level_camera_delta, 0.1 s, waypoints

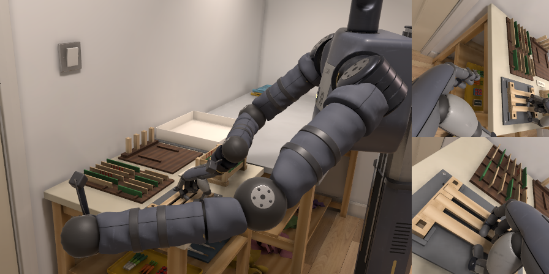R -18 596 1082, -8 100 -2, -89 -6 46, 6, tips 18 31 107, 18 60 108, 7 45 63, -10 43 56, -22 42 50. L -163 497 811, 59 26 77, 77 -49 -42, 96, tips 15 12 123, 21 -106 124, 4 -106 125, -13 -107 122, -28 -104 102. Camera 609, 1 34 94, 100 -4 0

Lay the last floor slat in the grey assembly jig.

R499501500501500502505t500496500i500504500m500498500r500499500l501500500 L499500500499500500500
